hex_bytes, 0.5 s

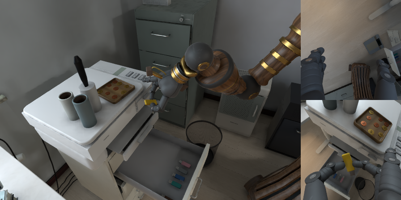R -29 426 493, -61 78 15, -6 -24 97, 16, tips 0 -23 130, 23 91 139, 0 11 132, -23 89 140. L 130 463 -118, 0 100 0, -40 0 92, 126, tips 0 76 145, 23 -74 147, 0 -74 147, -23 -74 147. Camera 852, -5 65 76, 100 7 0

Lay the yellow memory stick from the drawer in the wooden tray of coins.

C1EB7B9568616327E0FEF8008008008008157E9800800800800800800800802804800800801000800800800800800800800800800800800800
